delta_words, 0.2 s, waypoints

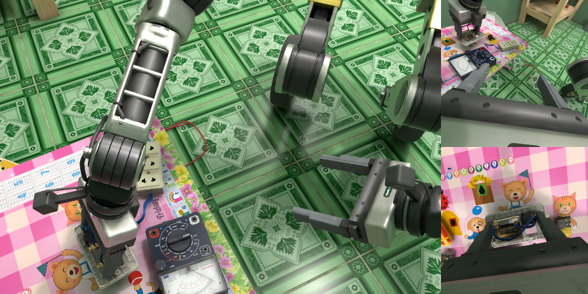R -195 663 251, -31 93 -19, -52 0 86, 79. L 141 557 301, -79 42 45, 50 2 86, 92. Camera 1022, 0 83 55, 100 0 0

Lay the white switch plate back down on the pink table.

R right 3 down 24 away 2 tipaway 0 close 40 L right 0
